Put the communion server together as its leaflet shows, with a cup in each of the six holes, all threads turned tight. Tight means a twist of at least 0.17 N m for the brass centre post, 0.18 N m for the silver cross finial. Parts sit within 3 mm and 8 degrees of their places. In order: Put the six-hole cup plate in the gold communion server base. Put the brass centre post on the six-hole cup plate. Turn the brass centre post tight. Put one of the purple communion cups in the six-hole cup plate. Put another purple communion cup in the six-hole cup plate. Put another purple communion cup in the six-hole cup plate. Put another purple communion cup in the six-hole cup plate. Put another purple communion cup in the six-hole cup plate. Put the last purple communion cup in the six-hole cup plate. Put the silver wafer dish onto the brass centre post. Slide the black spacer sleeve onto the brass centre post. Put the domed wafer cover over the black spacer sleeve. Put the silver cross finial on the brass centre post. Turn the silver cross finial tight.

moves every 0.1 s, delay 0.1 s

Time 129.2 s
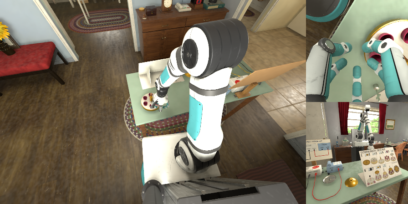C558 R512686355500600500503500600042t500471647i527491646m517523647r483523647l473491647e529537304

B501499500
B506494500
B515485500
B526474500
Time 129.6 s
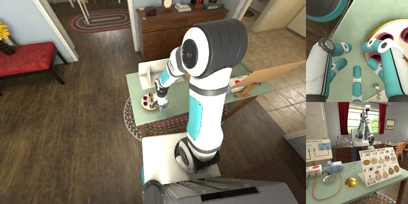C558 R512685356500600500503500600042t500471647i527491646m517523647r483523647l473491647e531536306

B534465500
B539460500
B541459500
B539461500
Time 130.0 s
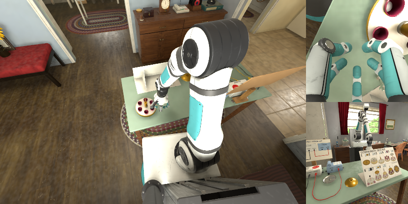C558 R512686355500600500503500600042t500471647i527491646m517523647r483523647l473491647e531537306

B533467500
B525475500
B514486500
hold
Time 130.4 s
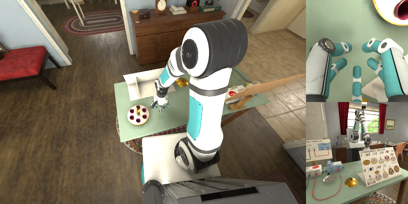C558 R511686355500600500503500600042t500471647i527491646m517523647r483523647l473491647e529536303

hold
hold
hold
hold
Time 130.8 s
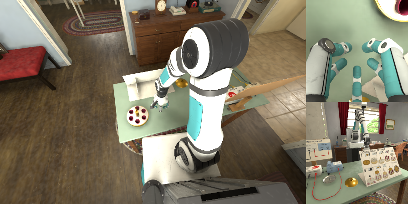C558 R512685355500600500503500600042t500471647i527491646m517523647r483523647l473491647e529537304

hold
hold
hold
R513496506503503501500t500499500i501500501m500501500r499501500l499499500
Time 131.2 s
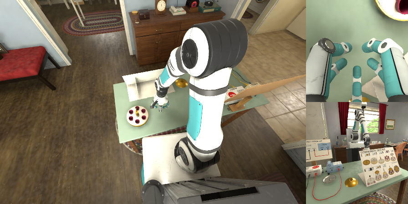C558 R512686355500600500503500600042t500471647i527491646m517523647r483523647l473491647e529537304

R526494514507506502500
R537495520510509502500i501500500
R542497523511510502500
R545497524511510501500
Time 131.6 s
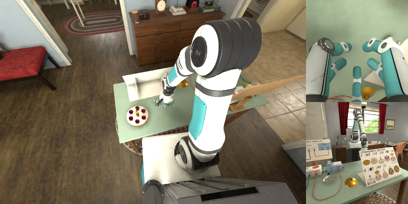C558 R525684364498599513515488598043t500470647i528491647m517524647r482524647l472490647e536535303

R546497524511511500500
R547497524511510499500
R548496524511509499500
R548496524509509498500
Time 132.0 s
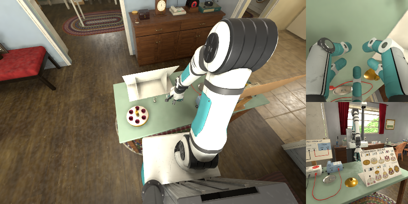C558 R545683375500596528529473592044t500470647i528491646m517524647r482524647l472490647e543536304

R547496523508508498500
R547496524507507498500
R548496524506507497500
R548496524504507497500
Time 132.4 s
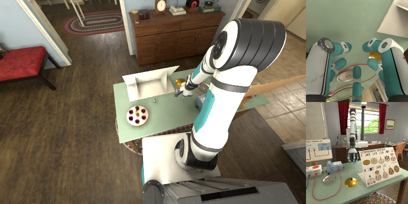C558 R565681386507593537538463585044t500470647i528491646m517524647r482524647l472490647e550538308

R548496524503506498500
R549497524501506498500
R548498523499505498500
R547499524496504499500
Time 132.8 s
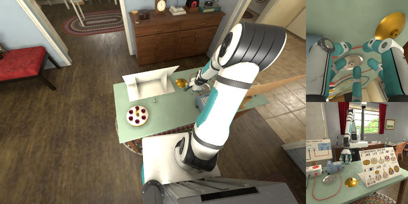C558 R585680397512592537544461581044t500470647i528491646m517524647r482524647l472490647e557543313

R547500525493504501500
R547503525490504503500
R546506525487503504500
R540512523486502505500
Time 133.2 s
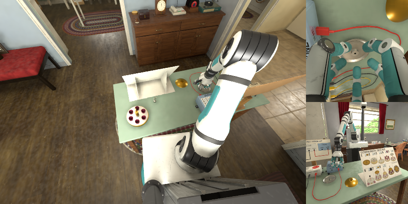C558 R605682407510597523550476583044t500470647i528491646m517524647r482524647l472490647e567554324

R533517521486501506500
R526521517487501506500
R521522513488500505500
R513516508493500503500
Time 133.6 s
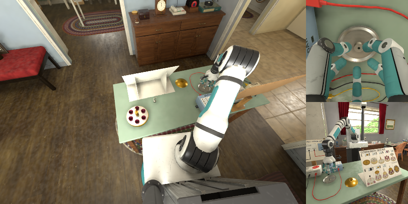C558 R617691414501600502552498586044t500470647i528491646m517524647r482524647l472490647e577574336

R505506503498500501500
hold
hold
hold
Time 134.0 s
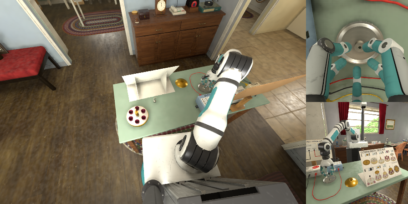C558 R618693415500600500552500586044t500470647i528491646m517524647r482524647l472490647e578578337

R499499500500500500500
R499500500
R498501502
R498504503
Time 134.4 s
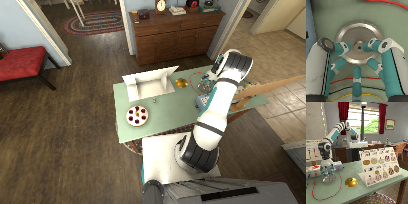C558 R618694416500600500552500586044t500470647i528491646m517524647r482524647l472490647e578579338

R498511503
R498517501
R499520500
R500519499t500503500i498500500m499497500r502497500l502501500
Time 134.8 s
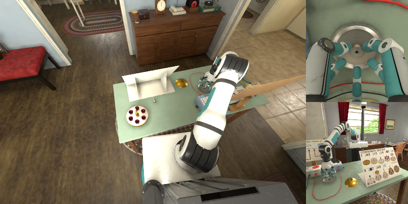C558 R617700417500600500552500586044t500470647i528491646m517524647r482524647l472490647e578584340

R500514499t500507500i495501500m497495500r504495500l506502500
R499508499t500510500i492503500m495492500r506492500l509503500
R499503499t500506500i490504500m493491500r507491500l511504500
R500501499t500506500i495502500m496495500r504495500l505502500
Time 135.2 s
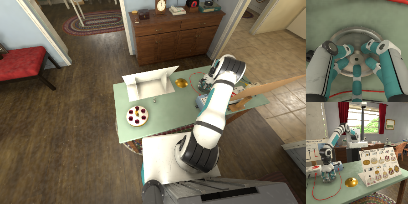C558 R617705417500600500552500586027t500479647i522493647m513518647r487518647l479493647e579586341

Rt500505500i495501500m497496500r503496500l505502500
R499501499t500505498i496501498m497496497r503495497l505502497
Rt500510494i488504493m492489492r508488492l513505492
Rt500514491i483505489m488484488r511483487l519506488
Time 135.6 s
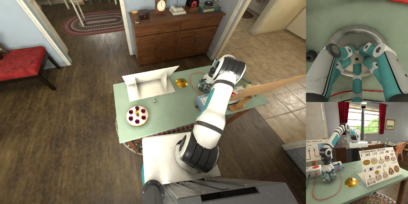C558 R617705417500600500552500586022t500481647i517494646m511515647r489516647l482494647e579586341

R498496499r511483488
R495484497500502500500t500514492i484506490m489484488r511482488l519507488
R488472494500503500500t500511494i488505493m491487491r509485491l516505491
R474469488500504500500t500510495i490504495m493489493r507487492l514505493
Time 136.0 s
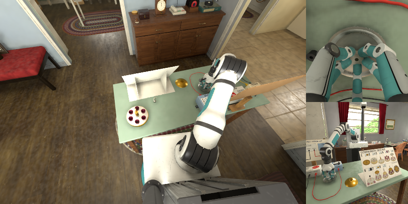C558 R615699416500600500554500584020t500481646i516494645m510514646r490515646l483494646e577581339

R461472483500505500500t500511494i489505493m492487492r508485491l515505491
R454477480500505500500t500513493i486505492m490486490r509483489l517506489
R453482478500505500500t500515492i484506491m489484489r510482488l520507488
R453485477500504500500
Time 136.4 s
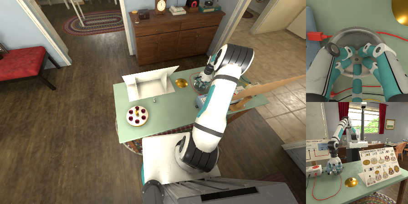C558 R597690408500600500560500580020t500481646i517494645m510514646r490515646l483494646e567564333

R453486477500503501500r510481488
R453487477499503501500
R453487477499503500500
R453488476500503500500
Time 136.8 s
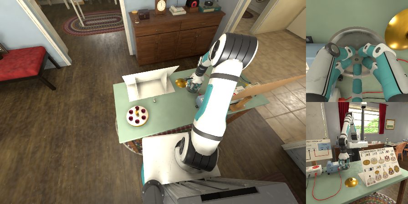C558 R577685399501600500563500577020t500481646i516494645m510514646r490515646l483494646e557553326

R453488476500502501500
R453488476
R453488477500501501500
R453489476
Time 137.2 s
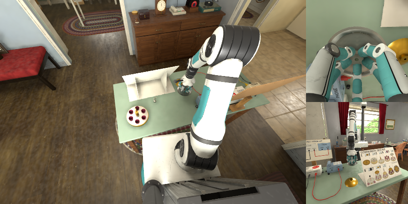C558 R557680389500600500565500576020t500481646i516494645m510514646r490515646l483494646e548544317

R453489476
R453489476
R453489476499499500500i485507491r509481488
R453490476499498500500
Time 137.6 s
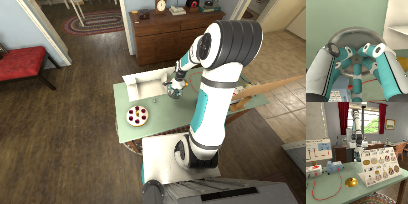C558 R539676380500600501566499576020t500481646i516494645m510514646r490515646l483494646e541539311

R454490477
R454489476500498501500
R454489476500497501500
R454490476500496501500
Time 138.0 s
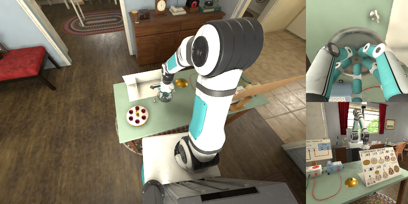C558 R516671369501600501563499578020t500481646i516495645m510514646r490515646l483494646e533535300

R454491476499496501500
R454490476499496501500
R454491476500496501500
R453492476500496501500
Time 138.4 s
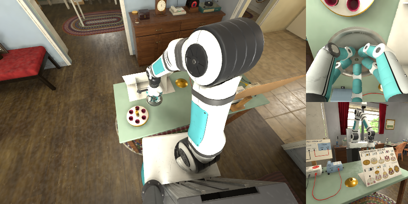C558 R496668358501600500558499581020t500481646i516495645m510514646r490515646l483494646e528533294

R453493475499496501500t500515491r509480487
R454495475499496501500
R457498476500497501500
R463503479500497501500
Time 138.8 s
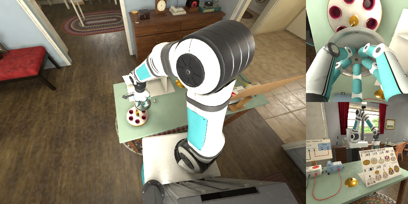C558 R476666348501600500554499584020t500481646i516495645m510514646r490515646l483494646e522533290

R472505484
R486503492
hold
R501499500
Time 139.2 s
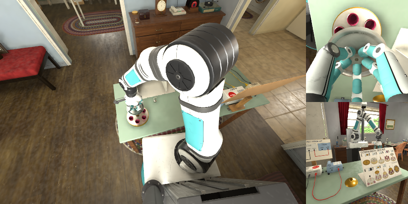C558 R468668344500600500552500585020t500481646i516495645m510514646r490515646l483494646e519534291

hold
R501499499
hold
R502501499
R502504500500499500500
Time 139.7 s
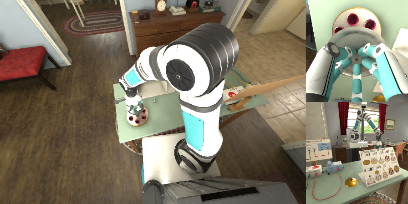C558 R468668344500600500552500585020t500481646i516495645m510514646r490515646l483494646e519534291

R502505500
R502504499
R501504499
R501504499
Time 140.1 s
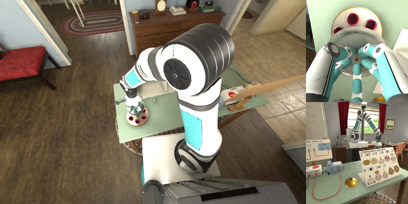C558 R469671344500600500552500586020t500481646i516495645m510514646r490515646l483494646e518535292

Ri486506491m490484489r508480487l520508487
hold
hold
R501506499
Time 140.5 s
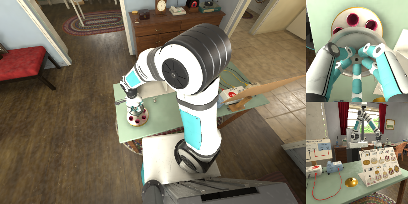C558 R469671344500600500551500586020t500481646i516495645m510514646r489515646l483494646e517535292

R501513499
R501517499
R501516500
R501516500
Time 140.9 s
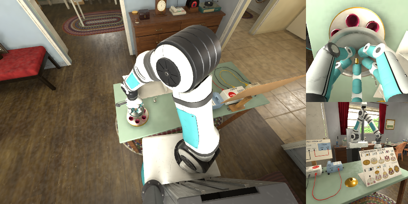C558 R469678344500600500551500586020t500481646i516495645m510514646r489515646l483494646e514537296

R501515499
R501510499
R501506499t500512494i490505494m493487492r507485491l515506491
Rt500504498i496502498m497496498r502494497l505502497
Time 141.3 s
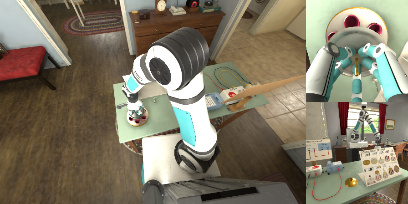C558 R469683344500600500551500586020t500481646i516495645m510514646r489515646l483494646e512539299

R501500499t500499500i501500500m500501500r499500500l499500500
hold
Rt500499500m501500500r500501500
Ri501500500m501500500r499500500l500500499
Rt500497499i503499499m502502499r498502499l498499499
Rt500493500i507498500m505506500r495506500l493498500
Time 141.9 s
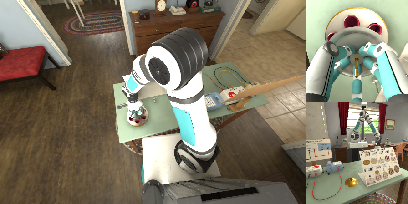C558 R468684344500600500551500586025t500479646i519494645m512517646r488517646l480493646e511539299

Rr495506500
Rt500496501i505498502r497504501l495499501
hold
hold
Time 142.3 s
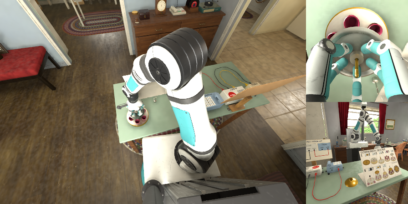C558 R468684344500600500551500586038t500473647i525492646m516522646r484522647l474492647e511539299

R502484499t500495500i504499500m502503500r498503500l496499500
R503468499t500491500i508497500m504506500r495507500l493498500
R509456500502503502500t500490500i510497500m506508500r494509500l490497500
R517455502503506503500t500490500i511496500m507509500r493509500l489496500
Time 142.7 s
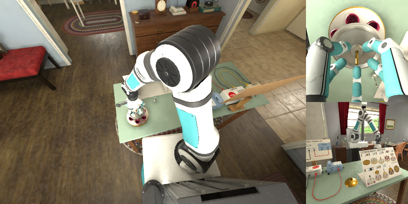C558 R470672344499600501553500585051t500465647i531490647m519527646r480527647l469490647e518535292

R530462505505510505500t500490500i511497500m507510500r493509500l489496500
R541473509506514506500t500489500i511496500m507510500r493509500l489496500
R545484515507517506500t500489500i512496500m507510500r493510500l489496500
R544492519507517505500t500489500i512496500m507510500r493510500l488496500
